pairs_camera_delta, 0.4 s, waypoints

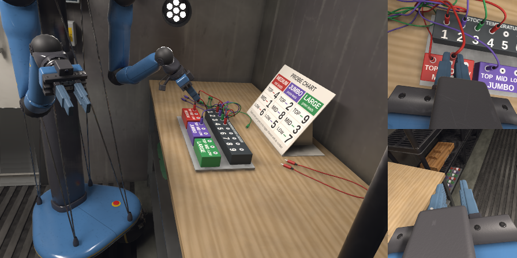R -258 -50 658, 54 70 -46, -78 21 -60, 27. L 9 -140 1281, 57 67 48, 19 46 -87, 10. Base. Camera 581, 10 -89 -44

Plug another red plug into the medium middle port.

R: position x=+0 y=+0 z=+0 | L: position x=-5 y=+17 z=+7 rotation rx=-0.3 ry=-0.1 rz=-0.4 grip=-10 | base forward=+0 left=+0 turn_left=+0.0
